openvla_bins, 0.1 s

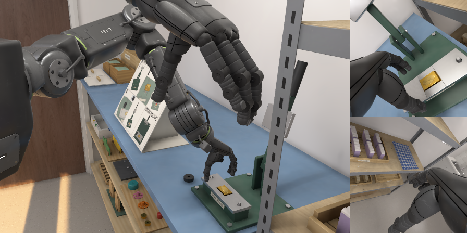R 27 -16 317, -1 93 36, 89 18 -42, 81, tips 13 -10 103, 18 89 104, 3 90 105, -11 90 102, -24 88 86. L 118 154 833, -1 93 36, -90 15 -42, 65, tips 12 0 105, 20 -78 106, 5 -78 106, -8 -34 52, -18 -34 46. Base. Camera 532, 1 -93 -36

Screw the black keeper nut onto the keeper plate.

128 128 128 128 128 128 255 128 128 128 128 128 128 128 128 128 128 128 128 128 128 128 118 123 140 128 123 126 203 128 128 128 128 128 128 128 128 128 128 128 129 129 129 129 128 128 128
